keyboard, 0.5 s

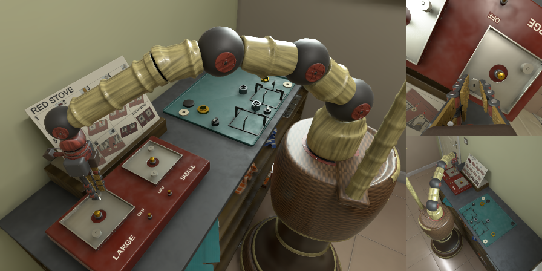R -349 696 515, 0 100 0, 2 0 -100, 22. Base. Camera 816, -1 67 74, 100 2 0

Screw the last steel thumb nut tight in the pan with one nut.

> f14 w1 q1 x11
